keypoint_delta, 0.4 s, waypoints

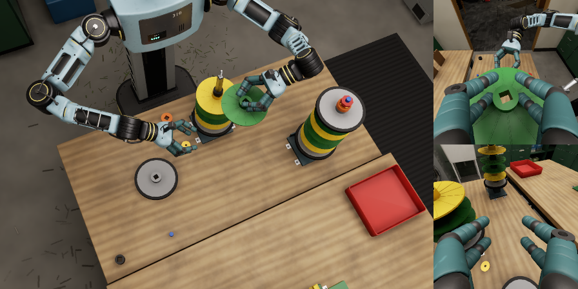R 19 1310 524, 87 50 4, 4 0 -100, 46, tips 19 -31 131, 19 31 131, -19 31 131, -19 -32 131. L 181 1147 596, -80 50 -33, -38 0 92, 22, tips 19 21 129, 19 -18 129, -19 -26 131, -19 26 131. Base. Camera 1589, 8 93 36, 100 -8 0

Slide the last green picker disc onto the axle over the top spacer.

R491511478506502488495502479t500501500i500500500m500500500r500500500 L461455541496501559474501554t500500501i500500500m500508498r500491498 B500500500
